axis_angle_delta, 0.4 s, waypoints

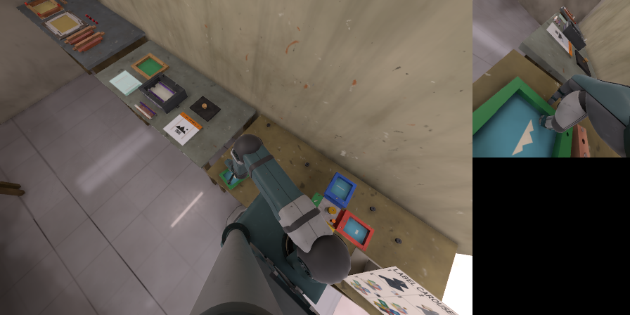R 201 456 818, 7 -2 -100, 23 97 0, 16, tips 15 25 124, 15 69 126, 6 43 74. Base. Camera -18 210 1853, 27 24 -93, 66 -75 0

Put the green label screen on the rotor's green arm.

position: 0.1 0.0 3.3; rotation: -0.10 -0.58 0.81 1.6; gripper: 2.0; thumb: 0.1 -0.3 0.1; index: 0.0 0.2 0.0; middle: 0.0 0.0 0.0
